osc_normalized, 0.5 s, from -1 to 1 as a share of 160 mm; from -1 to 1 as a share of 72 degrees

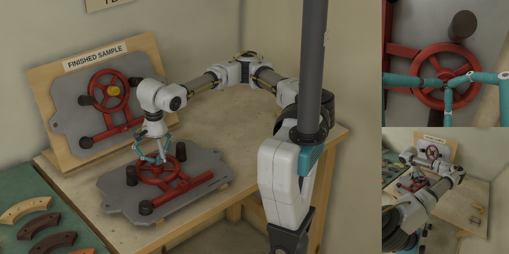R 519 -104 46, 0 0 -100, 79 -61 0, 9, tips 0 -11 166, 9 6 167, -6 10 166. Base. Camera -320 1039 1141, 44 -71 -55, -86 -51 -2

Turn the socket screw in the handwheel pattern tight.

[0.000, 0.000, -0.002, -0.004, -0.002, 0.759, 0.89, 0.000, 0.000, 0.000, 0.000, 0.000, 0.000, 0.006, 0.000, 0.001, 0.000, 0.000, 0.000]
